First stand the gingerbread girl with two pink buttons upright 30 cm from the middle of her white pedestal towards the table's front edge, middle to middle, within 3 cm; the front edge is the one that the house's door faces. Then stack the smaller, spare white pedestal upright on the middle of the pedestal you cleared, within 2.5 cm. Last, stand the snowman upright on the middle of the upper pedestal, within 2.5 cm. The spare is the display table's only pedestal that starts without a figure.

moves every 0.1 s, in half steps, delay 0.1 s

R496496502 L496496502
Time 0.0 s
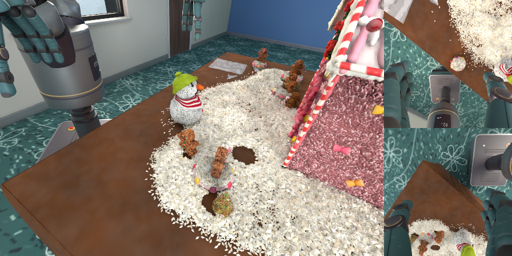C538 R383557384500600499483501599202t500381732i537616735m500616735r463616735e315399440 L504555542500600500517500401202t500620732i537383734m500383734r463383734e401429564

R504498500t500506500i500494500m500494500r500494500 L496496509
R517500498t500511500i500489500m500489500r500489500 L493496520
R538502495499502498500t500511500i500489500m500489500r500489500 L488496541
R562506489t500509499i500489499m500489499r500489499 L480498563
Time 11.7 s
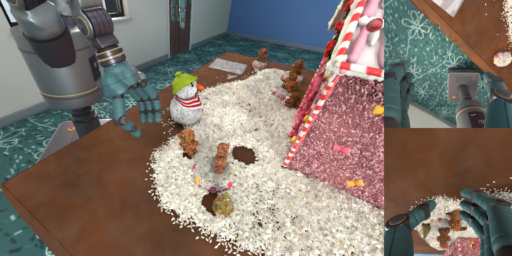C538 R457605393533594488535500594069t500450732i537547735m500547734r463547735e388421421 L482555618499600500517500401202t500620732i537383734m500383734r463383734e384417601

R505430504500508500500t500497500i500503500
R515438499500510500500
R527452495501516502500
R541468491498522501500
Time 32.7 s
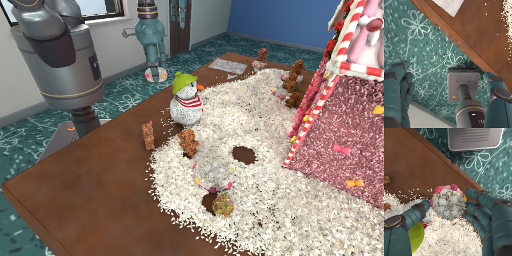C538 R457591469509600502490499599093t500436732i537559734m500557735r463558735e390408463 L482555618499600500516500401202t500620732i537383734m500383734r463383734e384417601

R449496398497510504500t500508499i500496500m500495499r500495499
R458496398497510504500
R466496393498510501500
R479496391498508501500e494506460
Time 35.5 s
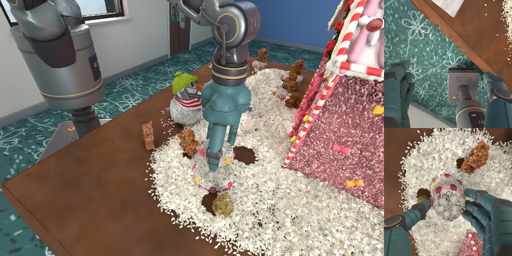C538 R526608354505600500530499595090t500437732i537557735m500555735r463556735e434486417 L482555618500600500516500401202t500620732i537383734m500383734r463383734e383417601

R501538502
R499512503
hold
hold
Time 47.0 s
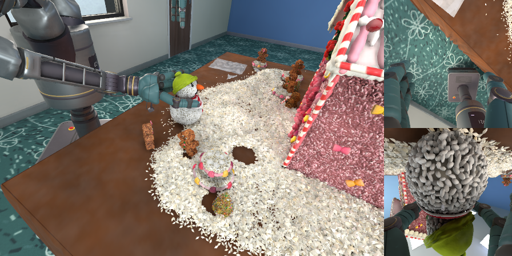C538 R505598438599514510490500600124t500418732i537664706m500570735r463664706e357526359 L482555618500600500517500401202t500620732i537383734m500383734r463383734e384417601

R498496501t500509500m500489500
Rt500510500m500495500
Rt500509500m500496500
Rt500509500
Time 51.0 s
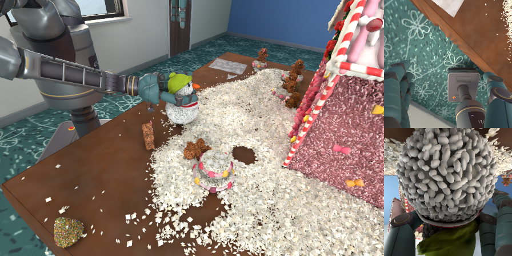C538 R505598437599514510490500600032t500464730i537624732m500525730r463643724e357526359 L482555618500600500516500401202t500620732i537383734m500383734r463383734e384417601

Rt500510498m500493499
Rt500508498i500499500m500494499
Rm500495500
Rt500507499m500495500
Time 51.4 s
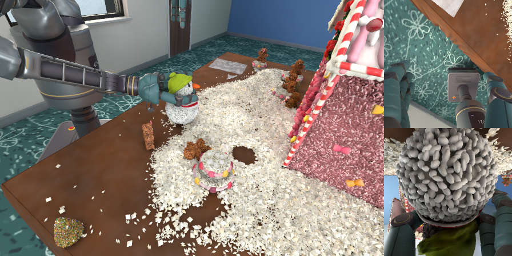C538 R505598437599514510490500600034t500464731i537624733m500527731r463643724e357526359 L482555618500600500516500401202t500620732i537383734m500383734r463383734e384417601

Rt500506499m500495500
Rm500495499
Rt500505499
hold
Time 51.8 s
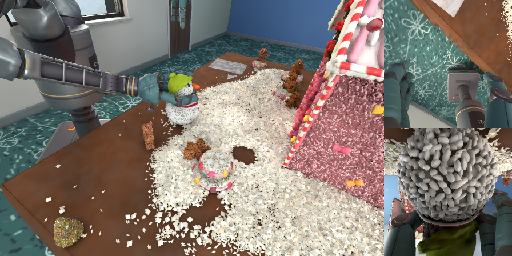C538 R505599437599513510490500600036t500464731i537624732m500528732r463643724e357527359 L482555618500600500516500401202t500620732i537383734m500383734r463383734e384417601

Rm500495499
hold
hold
hold
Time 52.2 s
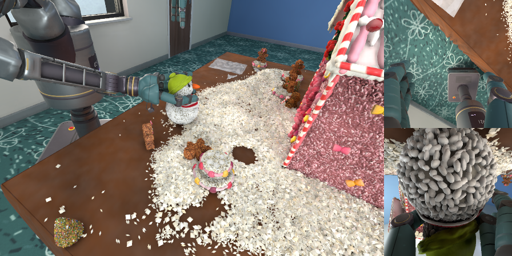C538 R505599437599513510490500600036t500464731i537624732m500528732r463643724e357527359 L482555618500600500516500401202t500620732i537383734m500383734r463383734e384417601

hold
hold
hold
hold
hold
hold
hold
hold
hold
hold
hold
hold
hold
Rt500505499
hold
hold
hold
hold
hold
hold
hold
hold
hold
hold
hold
hold
hold
hold
hold
hold
hold
hold
hold
hold
hold
hold
hold
hold
hold
hold
hold
hold
hold
hold
hold
hold
hold
hold
hold
hold
hold
hold
hold
hold
hold
hold
hold
hold
hold
hold
hold
hold
hold
hold
hold
hold
hold
hold
hold
hold
hold
hold
Rt500504499m500494498
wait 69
R498482501
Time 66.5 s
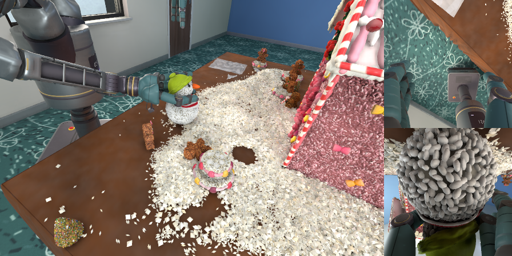C538 R505599437599513510490500600035t500463731i537624732m500527731r463643724e357527359 L482555618500600500516500401202t500620732i537383734m500383734r463383734e384417601

R498468501
R498442501e505450497
R498420501e505428497
R500398496e504406498 Le508504498
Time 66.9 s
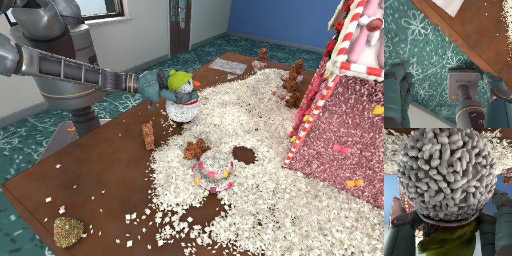C538 R505593437599513510490500600035t500463731i537624732m500527731r463643724e357522359 L482555618500600500516500401202t500620732i537383734m500383734r463383734e384417601

R504390486498502501500e500390500
R514400463498504501500e493398504
R523416437498506501500e482414505
R531442415500506500500e474444503
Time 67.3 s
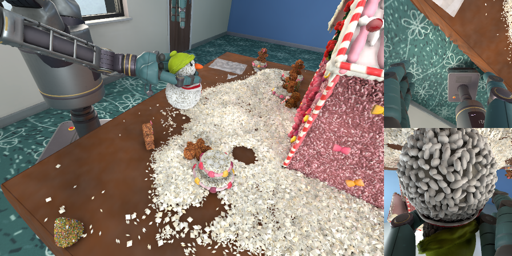C538 R507571432599514508492500600035t500463731i537624732m500527731r463643724e354497359 L482555618500600500517500401202t500620732i537383734m500383734r463383734e384417600

R535466406499504498500e475474500
R536484398499506498500e481496499
R536492398e482508496
R536494398498506501500e488514495 Le506504506
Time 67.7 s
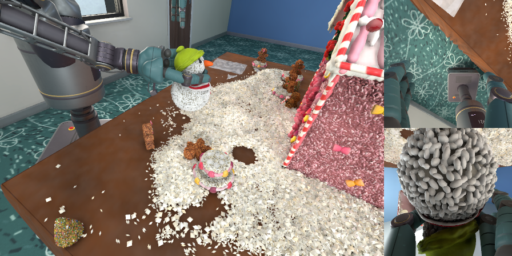C538 R515566412599513505495500600035t500463731i537624732m500527731r463643724e348495358 L482555618500600500517500401202t500620732i537383734m500383734r463383734e384417600

R537494397497506499500e494516497
R536496398498508501500e502516499
R536494398500508500500e504518498
R536494398500508500500e506518499
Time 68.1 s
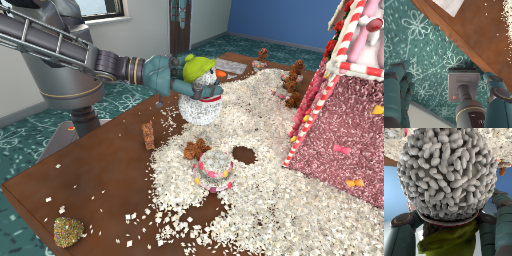C538 R523566390599513501498501600035t500463731i537624732m500527731r463643724e345500357 L482555618500600500516500401202t500620732i537383734m500383734r463383734e383417601

R537494397498506501500e513526499
R537498400499506503500e511534499
R537496402498506501500
R532512412
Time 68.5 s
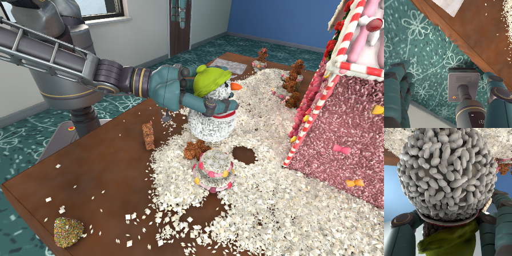C538 R532566368599513499501501600035t500463731i537624732m500527731r463643724e345510356 L482554618500600500516500401202t500620732i537383734m500383734r463383734e383417601

R527522428
R514530456500504500500
R505526484
R500512500
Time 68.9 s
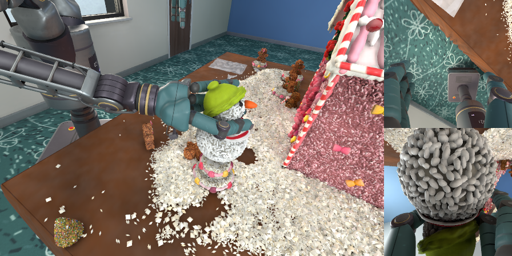C538 R536572354599513498502502600035t500463731i537624732m500527731r463643724e345525357 L482555618500600500516500401202t500620732i537383734m500383734r463383734e383417601

hold
hold
R496496502500502504500
hold
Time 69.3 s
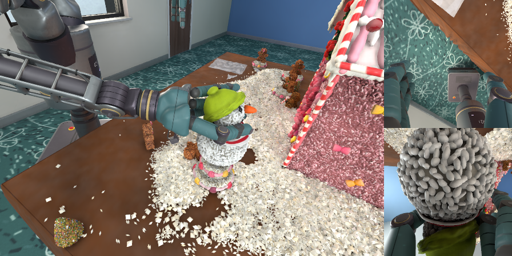C538 R537573354599512496503501600035t500463731i537624732m500527731r463643724e346524357 L482555618500600500516500401202t500620732i537383734m500383734r463383734e383417601

hold
hold
hold
hold
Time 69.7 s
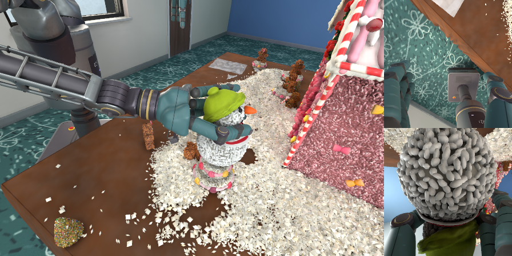C538 R537574354599513496504501600035t500463731i537624732m500527731r463643724e347522357 L482555618500600500517500401202t500620732i537383734m500383734r463383734e383417601

hold
hold
hold
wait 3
R496500502
